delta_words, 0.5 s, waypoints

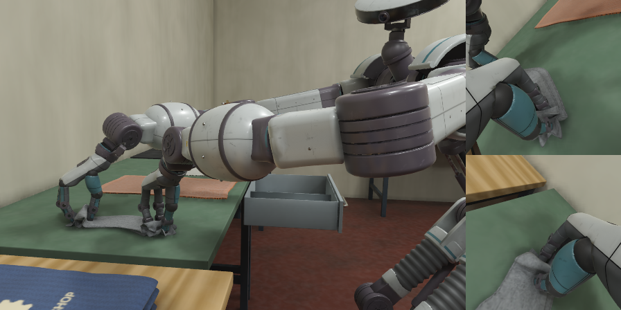R -404 327 1004, 1 100 1, -98 1 -22, 17, tips 21 38 153, 30 76 155, 6 76 154. L -181 326 939, -5 100 5, 73 7 -68, 8, tips 21 -39 154, 30 -65 155, 6 -71 155. Base. Camera 1149, 0 16 99, 100 -1 0

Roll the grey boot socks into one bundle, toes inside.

R right 6 down 4 away 1 tipaway 0 close 17t500507500i500489500m500490500 L left 5 down 3 away 4 tipaway 0 close 8t500493499i500506498m500509499 B500500500
